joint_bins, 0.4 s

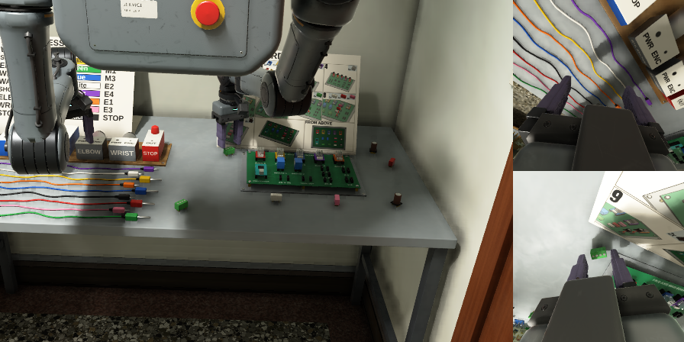R joints 27 -6 -15 57 -20 -85 2, 554 -81 45, 0 0 -100, 55 -83 0, 43. L joints -7 0 10 110 7 -103 23, 380 320 103, 0 0 -100, 64 -77 0, 94. Torso joints 519. Base. Camera -847 -104 696, 88 -4 -47, -1 -100 5

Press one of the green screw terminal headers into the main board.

130 128 127 123 129 131 128 116 128 128 128 128 128 128 128 255 128 128 128 128
